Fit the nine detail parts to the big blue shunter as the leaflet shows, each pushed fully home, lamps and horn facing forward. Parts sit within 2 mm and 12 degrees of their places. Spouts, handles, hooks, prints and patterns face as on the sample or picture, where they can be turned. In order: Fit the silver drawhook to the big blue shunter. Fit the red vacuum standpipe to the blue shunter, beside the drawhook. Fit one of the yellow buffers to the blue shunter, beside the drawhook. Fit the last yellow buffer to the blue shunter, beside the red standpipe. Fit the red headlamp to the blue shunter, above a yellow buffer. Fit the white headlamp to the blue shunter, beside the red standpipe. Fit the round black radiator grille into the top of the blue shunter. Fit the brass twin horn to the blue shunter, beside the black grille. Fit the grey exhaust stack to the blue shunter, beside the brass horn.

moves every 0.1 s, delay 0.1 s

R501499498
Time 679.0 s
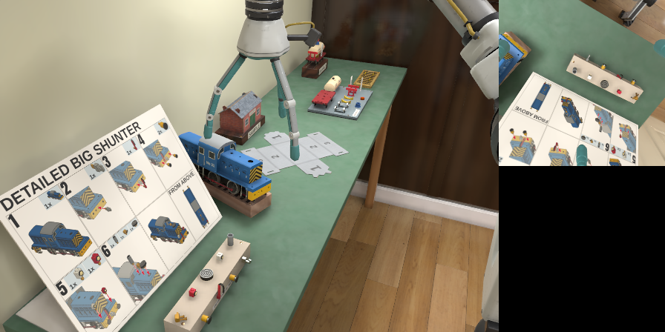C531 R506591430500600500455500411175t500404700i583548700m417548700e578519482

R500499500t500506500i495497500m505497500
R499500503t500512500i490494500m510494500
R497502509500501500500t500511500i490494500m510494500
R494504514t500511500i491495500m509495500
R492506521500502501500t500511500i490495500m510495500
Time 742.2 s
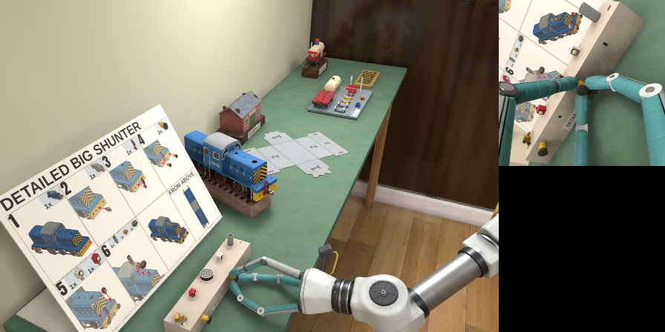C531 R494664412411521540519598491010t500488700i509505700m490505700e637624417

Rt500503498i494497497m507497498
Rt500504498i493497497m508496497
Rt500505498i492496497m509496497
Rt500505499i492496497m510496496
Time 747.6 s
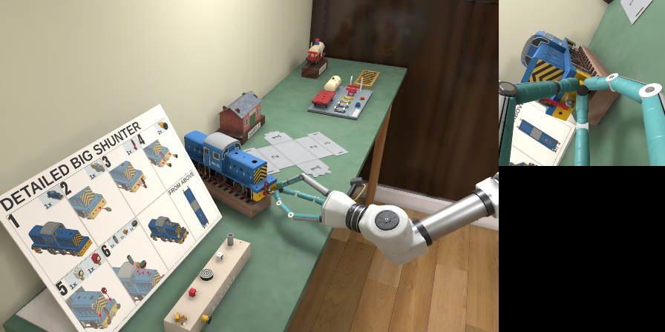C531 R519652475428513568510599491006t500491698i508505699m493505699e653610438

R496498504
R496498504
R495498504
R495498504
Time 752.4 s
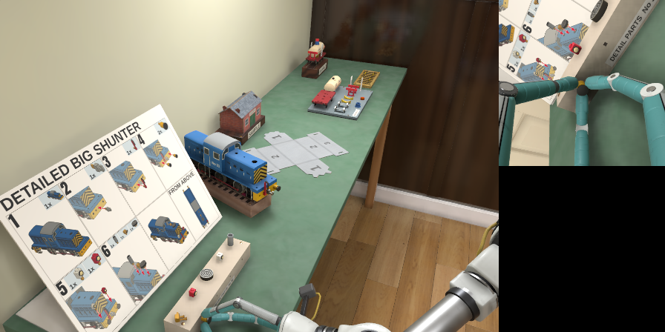C531 R482664386411521541519598491010t500488700i510505700m490506700e623629399

Rt500502500i495497499m505497499
Rt500503500i493497498m507496498
Ri492497497m508496497
Rt500504499m509496497
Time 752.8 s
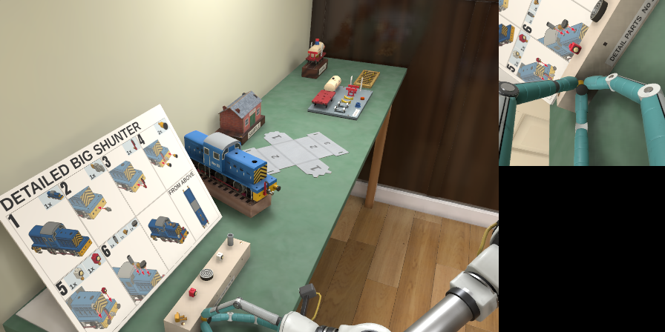C531 R482664386411521541519598491008t500488700i509505700m491505700e623629399

R500499499t500505498
hold
hold
R504499497
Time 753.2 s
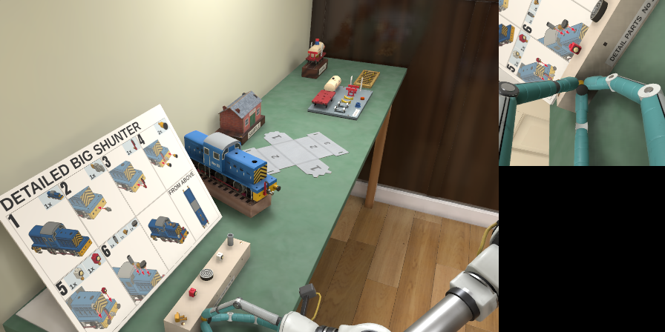C531 R482664386411521541519598491008t500489700i509505700m492505700e623629399

R507499496
R511499494
R513497494
R521494496501502500500
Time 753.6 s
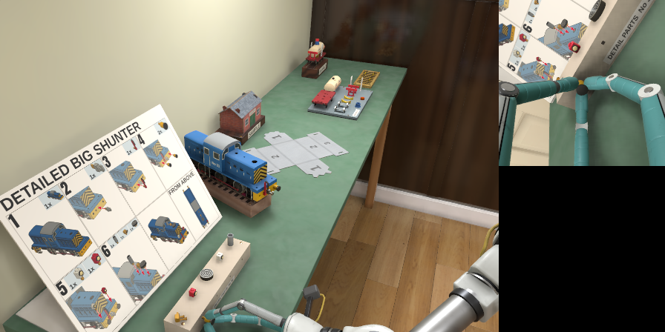C531 R484664385411521541519598491008t500489700i509505700m492505700e624629399

R529491502501504500500
R534490521501506501500
R533488542501507502500
R529489558501508502500
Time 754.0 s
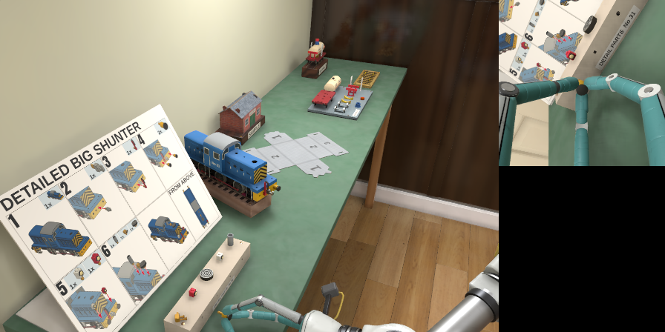C531 R493661388413520544518598491007t500489700i509505700m492505700e630629399

R527490566501508502500
R526490568501508502500
R526490569502509502500
R526490569502509502500
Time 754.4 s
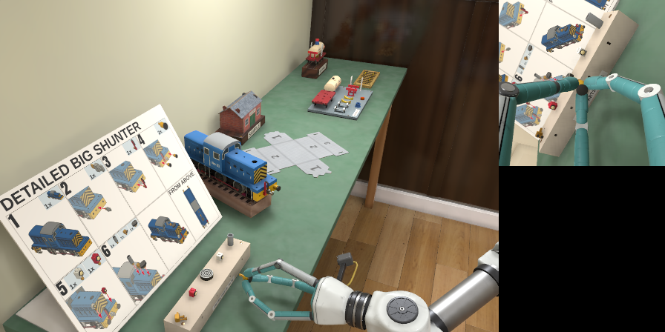C531 R502658409416518552516598491007t500489700i509505700m492505700e640626409

R526491569502509501500e521485533
R525490568501509502500
R525490569501509502500
R525490569501509502500
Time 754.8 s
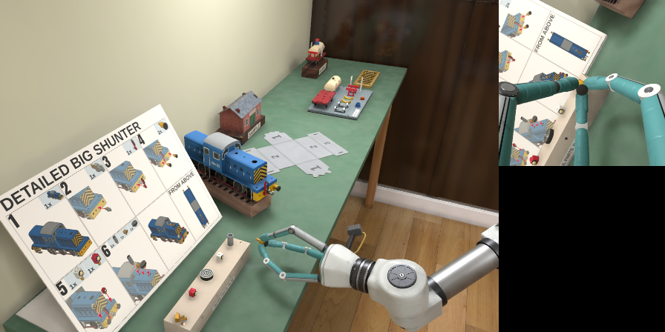C531 R510655432421516559513599491007t500489700i509505700m492505700e647622419

R522490568502509501500
R510492563502508501500
R496493554501507501500
R487496540501505501500
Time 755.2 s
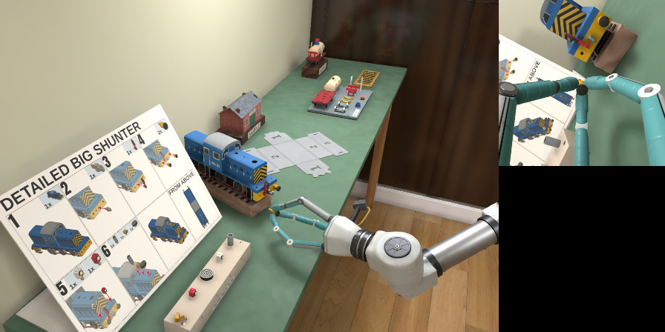C531 R516653454427514566511599491007t500489700i509505700m492505700e651617427

R485497527
R489498513
R494498505500501500500
hold
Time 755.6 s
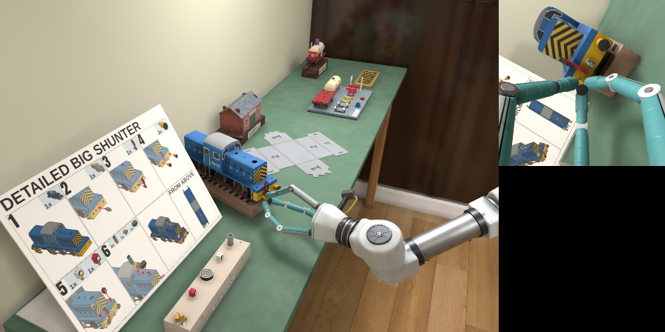C531 R512652463429513569510599491007t500489700i509505700m492505700e647617430

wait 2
R500499499
R500499500
R499499500
R498499501
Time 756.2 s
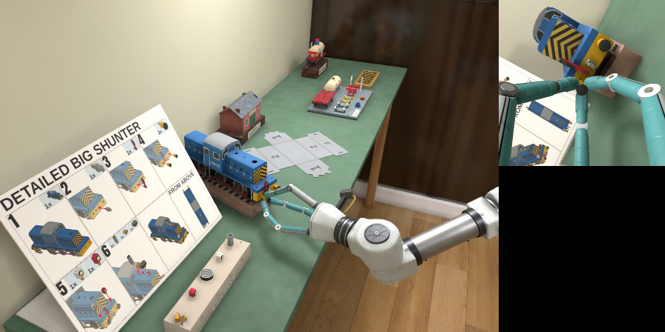C531 R511652464429513569510599491007t500489700i509505700m492505700e647617429

R498499501
R498499501
R498499501500499500500
R498498502499498499500
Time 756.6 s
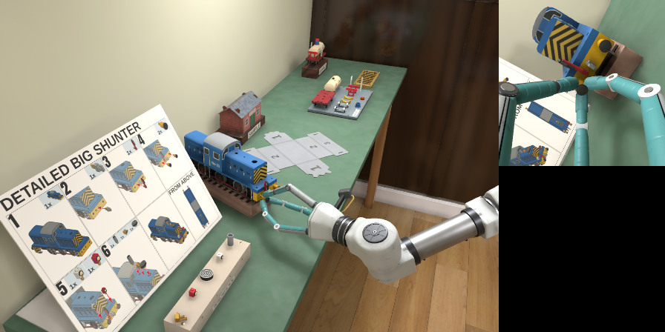C531 R511652464429513569510599491007t500489700i509505700m492505700e646617430

hold
hold
hold
hold
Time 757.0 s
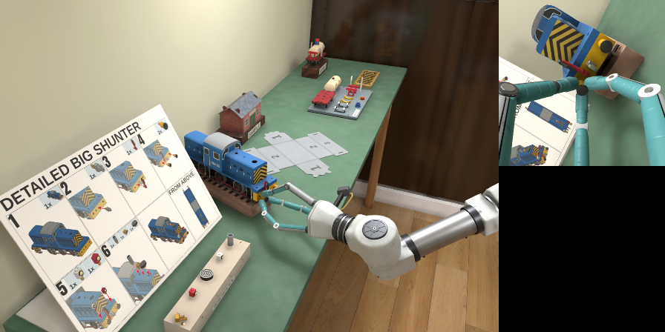C531 R510652465428515568511599490007t500489700i508505700m492505700e646616431

Rt500506498i491495496m509495496
Rt500512496i484490493m516490493
Rt500517493i477487489m523487489
hold
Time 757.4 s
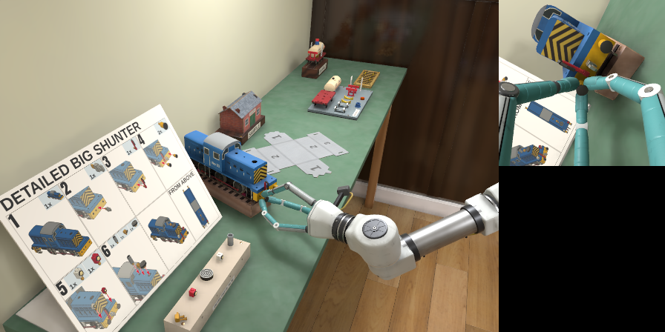C531 R510652465428515568511599490006t500490699i508504700m492504700e646616431

R499498500
R498498501
R497498502
R496498503
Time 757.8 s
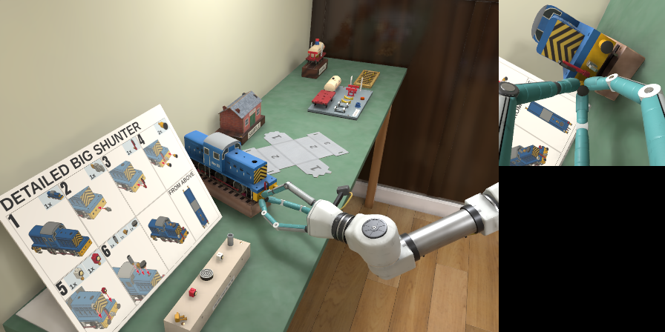C531 R510652465428515568511599490006t500491698i508505700m492505700e646616431

R496498503
R496498503
R495498504
R495498504
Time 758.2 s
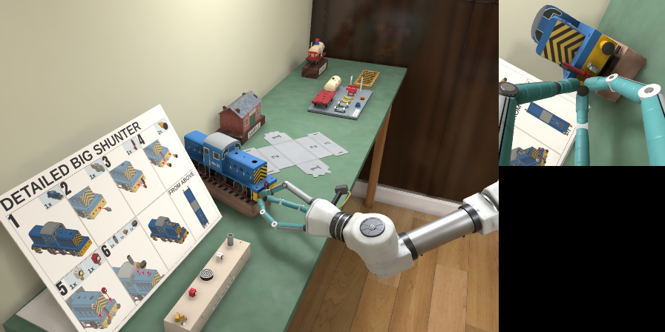C531 R509652466428515568511599490005t500491698i508505700m492505700e645616431

R495498504t500514495
hold
hold
hold
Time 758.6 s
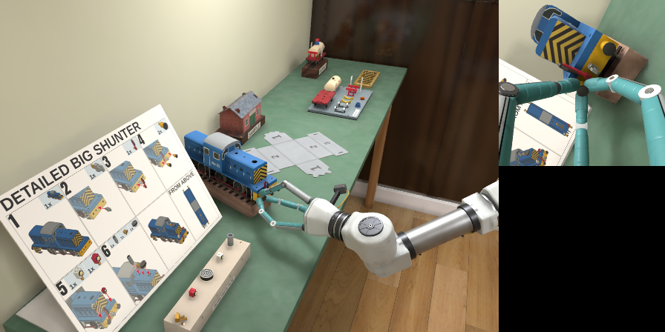C531 R509652466428515568511599490005t500491698i507506699m492504700e645616431

R496498503
R495498504
Ri479485490m524489489
R495498504
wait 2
R497498502t500507498i489492496m512493496
R500498499t500499500i500500501m500500501
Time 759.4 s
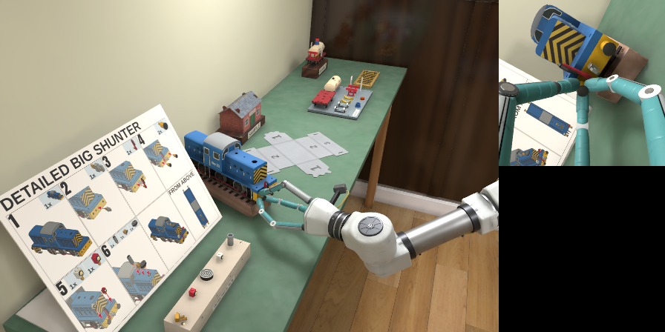C531 R508652467428515568511599490005t500491698i507506699m493505700e645616431

R504498496i501500500m499500500
R508499492t500499500i501500500m499501500
R512501488500499500500t500498500i502500499m499501499
R514505486t500498500i502501499m499501499
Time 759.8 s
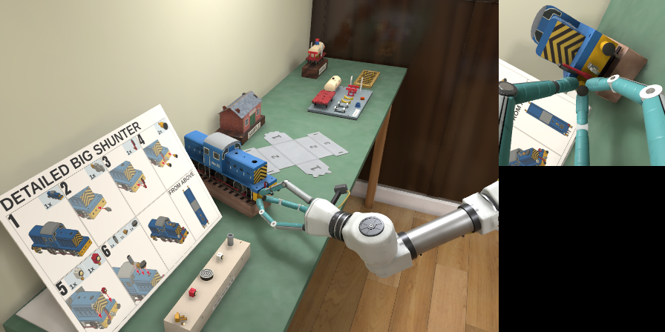C531 R509652466428515568511599490010t500489699i509507700m490506701e646616431

R511510489501499500500t500493500i507503499m494503499
R505513495501499501500t500493500
R499511501t500497500i504501500
R496506503m499500500
